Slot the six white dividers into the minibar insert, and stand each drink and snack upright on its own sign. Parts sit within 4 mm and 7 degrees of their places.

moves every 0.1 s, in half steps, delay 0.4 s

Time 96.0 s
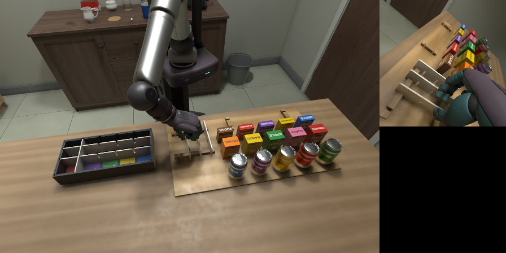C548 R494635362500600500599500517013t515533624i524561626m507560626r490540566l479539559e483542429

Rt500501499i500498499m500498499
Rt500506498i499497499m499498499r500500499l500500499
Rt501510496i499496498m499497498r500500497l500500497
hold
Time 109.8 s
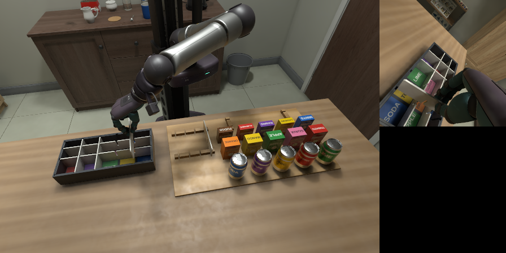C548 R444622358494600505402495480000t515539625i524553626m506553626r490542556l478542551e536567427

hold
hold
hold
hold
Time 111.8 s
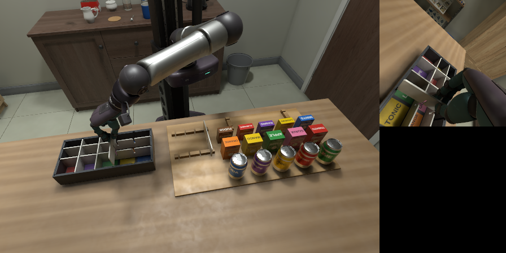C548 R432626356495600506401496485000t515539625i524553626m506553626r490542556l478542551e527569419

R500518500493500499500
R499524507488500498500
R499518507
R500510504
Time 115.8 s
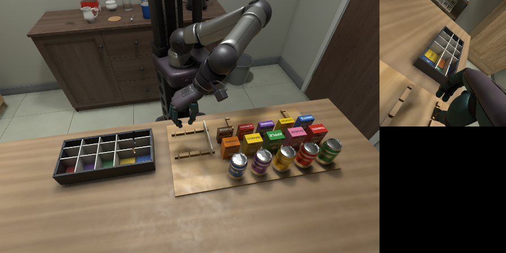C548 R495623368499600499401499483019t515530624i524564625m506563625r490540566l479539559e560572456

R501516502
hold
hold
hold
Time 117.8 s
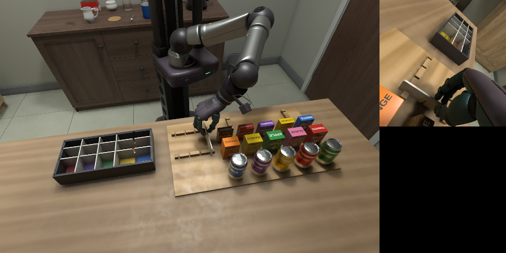C548 R511640372500600500402500483005t515537625i524556626m506556626r490540566l479539559e567581463

Rt501510496i499497498m500497498r500500497
Rt501510497i498495498m500495498r500500497l501500497
R496496501i498494498r500500497
R496482501r500500497l501501497
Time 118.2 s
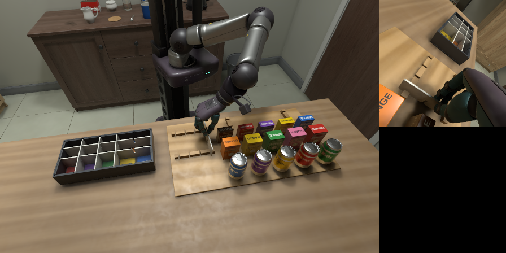C548 R511640372500600500402500483000t515538625i524553626m506554626r490540566l479539559e567581463

R496462500i499494498m499495498r500500497
R488434498
R472414494r500500497l500500498
R435418487
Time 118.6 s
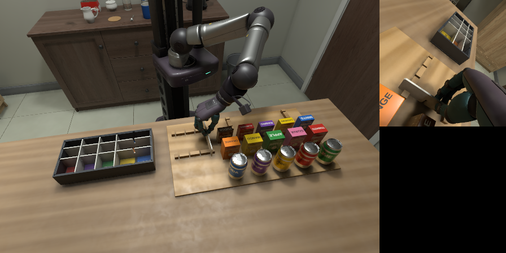C548 R511640372500600500402500483000t515539625i523554626m507553625r490540562l479539556e567581463

R396438477503500501500e466464447
R370464472503500503500i499495498r499501498l500501498e461474429
R358482468504498505500e457482420
R356494469504498505500
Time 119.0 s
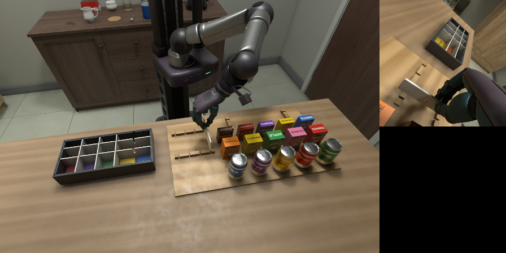C548 R508629372500600500402500482000t515539625i524553626m506553626r491540559l479540553e565576463

R354498470505498507500r500502499l500501499
R356500469503498507500
R356500469503498507500
R368500471e436496420
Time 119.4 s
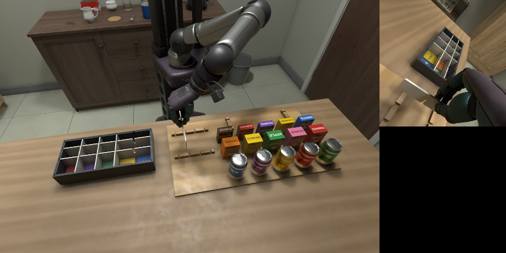C548 R486622367498600502402498482000t515539625i524553626m506553626r490541557l479541551e558571453

R383502476501500504500
R415510482
R447518491
R475516497
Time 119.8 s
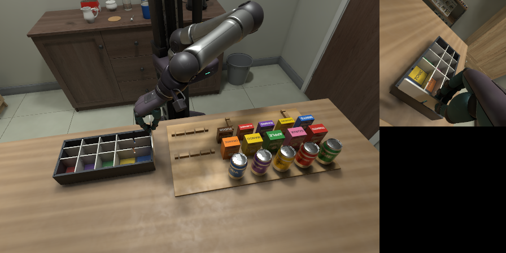C548 R461622361494600505402495481000t515539625i524553626m506553626r490542556l478542551e547568438

hold
R498502501
hold
hold
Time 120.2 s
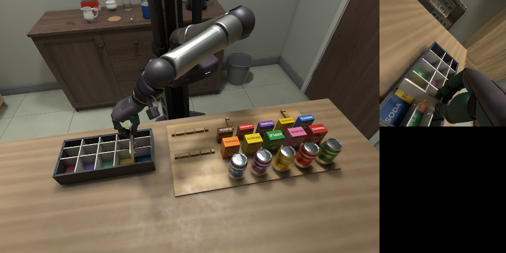C548 R446625358493600506402495481000t515539625i524553626m506553626r490542556l478542551e538568427

hold
hold
R501500502
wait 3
R499500503503502497500
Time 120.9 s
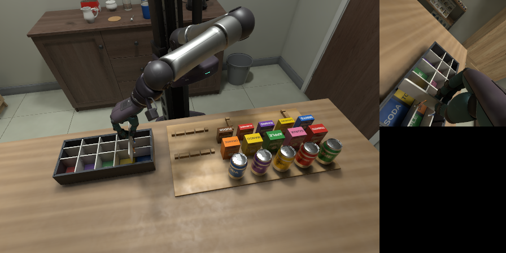C548 R446625358493600506402494481000t515539625i524553626m506553626r490542556l478542551e538568427

R499502503505506496500
R497508503
R498514501
R499514498
R499514496499500498500
R498518501495500498500
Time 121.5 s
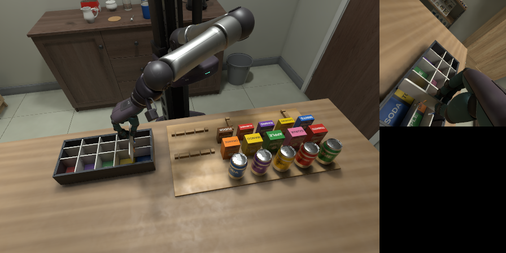C548 R446626358494600507402496482000t515539625i524553626m506553626r490542556l478542551e537568426

R498524505490500497500
R499520507
hold
hold
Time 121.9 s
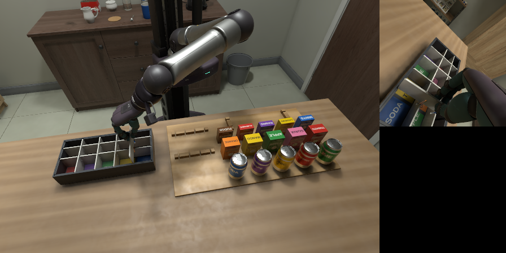C548 R446628358495600508401496483000t515539625i524553626m506553626r490542556l478542551e537570425

hold
hold
R499514503498500501500
R499528503497500499500
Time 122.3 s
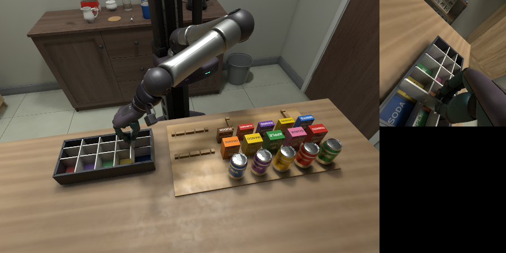C548 R446632358496600504401497483000t515539625i524553626m506553626r490542556l478542551e537570426

R499538503497500499500
R497538503497500499500
R499532503
R499522503498500501500
R499510503498500501500
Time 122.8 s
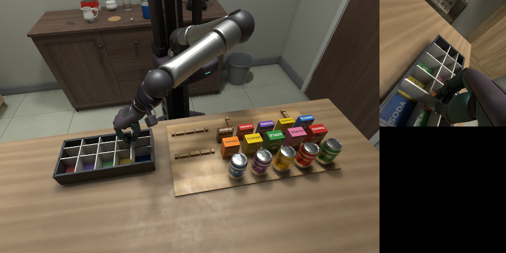C548 R446634359496600503401497483000t515539625i524553626m506553626r490542556l478542551e538570425

hold
hold
hold
Rt501505499i499498500m500497499
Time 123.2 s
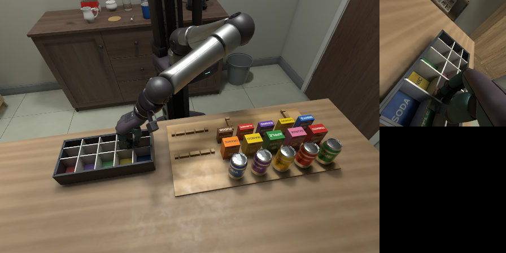C548 R446640359497600502401497483000t515539625i524553626m506553626r490542556l478542551e538572425

R498494501t501500500i500499500m500499500
R498480501t500498500i500502500m500502500
R500458500t500496500i500505500m500504500e501490508
R503428501t500490499i501511499m500511499r500499502l500499501e500478515
R514408503500498500500t500482499i500517499m500519499r500497503l500498505e503470525
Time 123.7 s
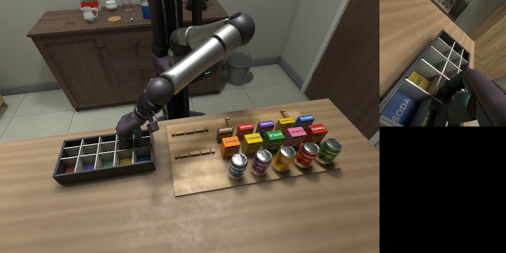C548 R446640359496600501401497483000t515539625i524554626m506554626r490542556l478542551e538572425

R554422511500490500500t500485500i500515500r500498506l500499504e526468550
R602452518500480500500t500491500m500509500r500499504l501498504e551472579
R636480523499464498500r500500503l501499504e561468605
R648492525499448498500r500500502l501499504e555458620
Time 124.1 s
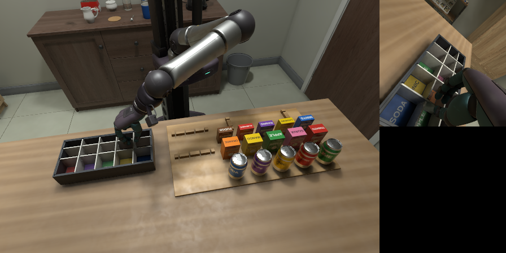C548 R446632359496600501401496483015t515531625i524561625m506561625r490542557l478541551e538570426

R648496525499438498500r500500502
R648498525499434498500r500500502
R648500525501432497500r500500502
R647500523501432497500r500500502
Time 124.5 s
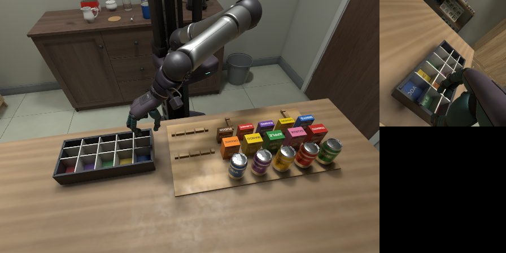C548 R464624361496600501405497469039t515520624i524573626m506574625r490540562l479539557e545564438

R645500524501432497500
R647500523501434497500e473454584
R647500523501434497500
R647500523501432497500
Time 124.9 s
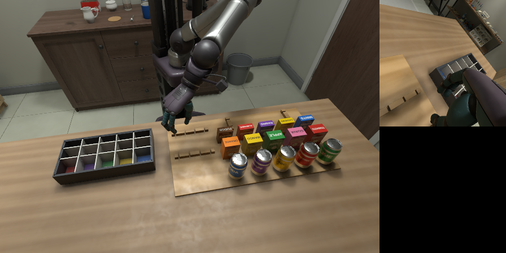C548 R491623365497600499425498434040t515519624i524573626m506574625r490540565l479539559e551555460

R647500523501432497500
R645498524501432497500
R647498523501434497500
R645500524501438497500
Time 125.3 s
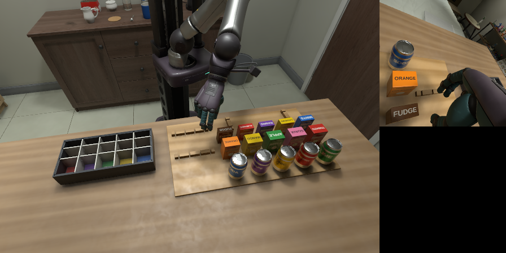C548 R517624369498600499458499409040t515519624i524573626m506574625r490540566l479539559e546546476

R636506521499452498500e492494497
R618516520499468498500e516512498
R585524513499482498500e527520498
R551530510e522518496
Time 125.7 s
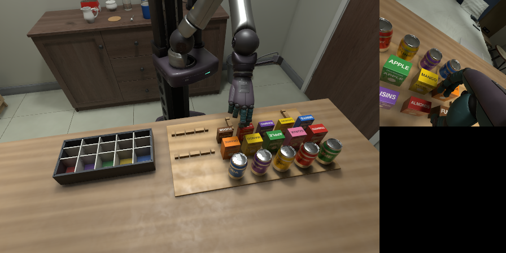C548 R544624372499600500498500400040t515519624i524573626m506574625r490540566l479539559e538539482

hold
R505510502
hold
hold
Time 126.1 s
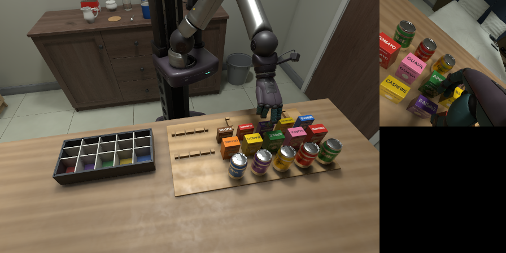C548 R564627375499600500517500401040t515519624i524573626m506574625r490540566l479539559e539539482

hold
hold
hold
R496498500
hold
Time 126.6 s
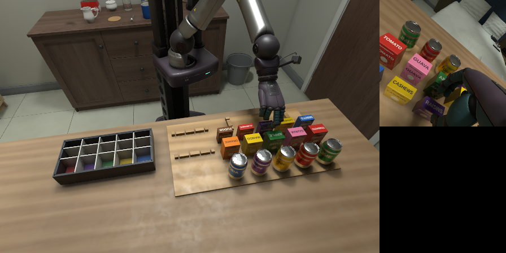C548 R565629376500600500517500402040t515519624i524573626m506574625r490540566l479539559e540541481

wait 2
R495514504t500505500i500494500m500495500
R495528504
R495534504t500505500i500494500m500495500
R496528501t500504500i500494500m500495500
R497516503t500504500i500494500m500495500
R496508501t500504500i499493500m500495500
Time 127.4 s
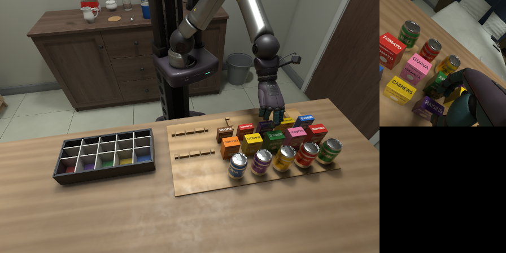C548 R565629376500600500517500402037t515520624i524572626m506573625r490540566l479539559e540541481

Rt499500500i499498499m500495500
Rt500501500i499497499m499500500
R498500501t500506499i500496499m500499500
Rt501512498i500494499m500498499r500500498l500501498
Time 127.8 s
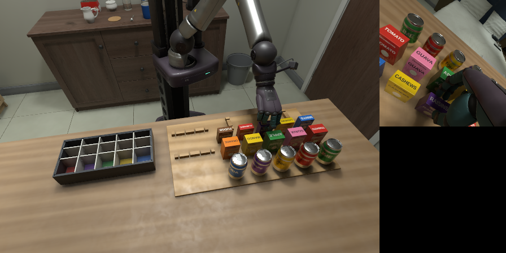C548 R565635376500600500517500402024t515526624i524564626m506566625r490540566l479539559e541541479

Rt501512497m500496498r500500497l501500497
R498496501t501512497i499492498m500494498r500500497l501500497
R498480501r500500497l501500497
R496456501r500500497
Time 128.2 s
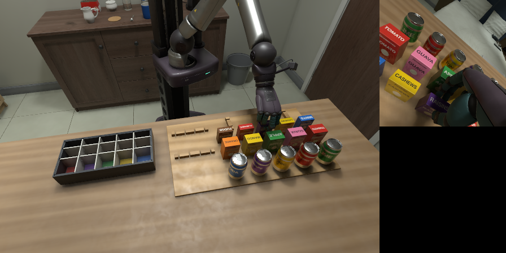C548 R565635376500600500517500402023t515526625i524562626m506564625r490540566l479539559e541541479

R494422500t502512497r500500497l500500498
R485394500r500500497l500500498
R455382496
R422390493e438458516
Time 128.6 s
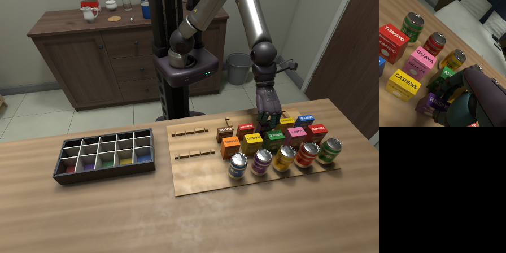C548 R565634376500600500517500402020t515527625i525562626m507563625r490540562l479539556e541541479

R385426488r500501498l500501499e425456502
R360464485e418458490
R347490484e413462481
R343498485i498493498r499501499l500501499
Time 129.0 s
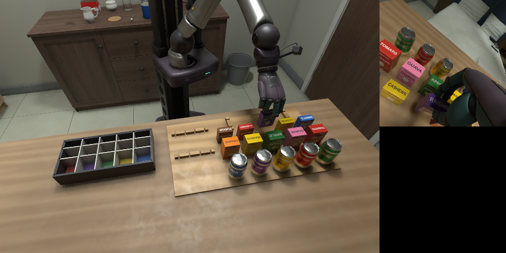C548 R562618376500600499517499402020t515527625i525562626m507563625r491539559l479539553e535537484

R341500486
R341500486
R341500484t502512497r500502499l500501499
R343498483
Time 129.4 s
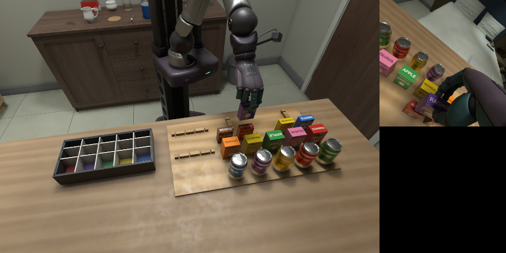C548 R540609373500600500517500401020t515527625i525562626m507563625r491540557l479540552e521529483

R343498483
R343498485e486502460
R343498483
R343498483
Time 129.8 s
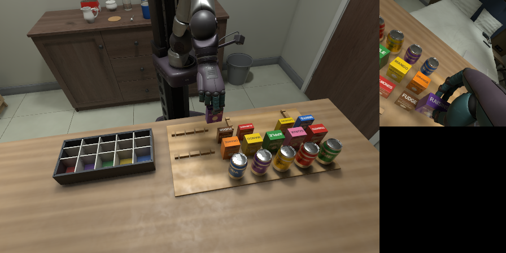C548 R512609371500600500517500402020t515527625i524562626m507563625r490541556l478541551e505525479

R341498484
R341500484498502501500
R341500484
R341500484e470532398
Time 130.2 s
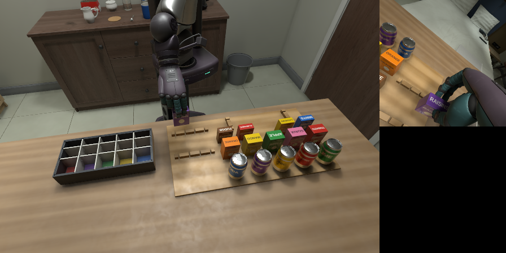C548 R485609368500600500517500401020t515527625i524562626m507563625r490543556l478542551e501524473

R340498487e456538395
R341498486e440542399
R341498486e424546406
R341500486e411552413
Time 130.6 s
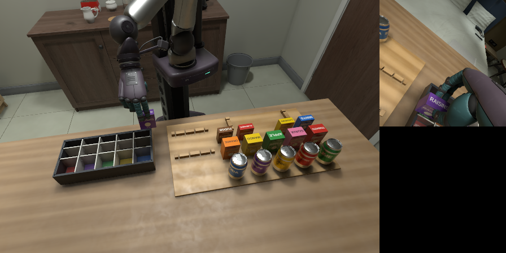C548 R457609365500600500517500401020t515527625i524562626m507563625r490543556l478542551e499527458

R341502486e400558422
R346508486498500501500e392564433
R360526489
R383542493
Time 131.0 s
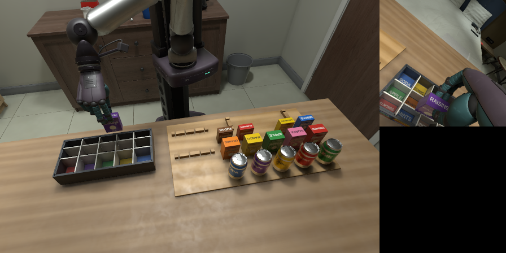C548 R430609362500600500517500401020t515527625i524562626m507563625r490543556l478542551e489535440

R423550496
R461546498
R487532501
hold
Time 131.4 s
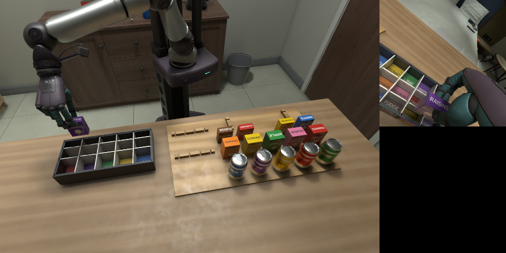C548 R402611359500600500517500401020t515527625i524562626m507563625r490543556l478542551e471546427

hold
R501498502
hold
hold
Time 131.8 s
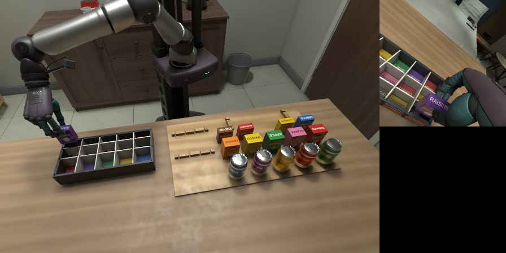C548 R392619359500600500517500401020t515527625i524562626m507563625r490543556l478542551e462552424

hold
R503498503
R506496504
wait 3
R499508503501504497500
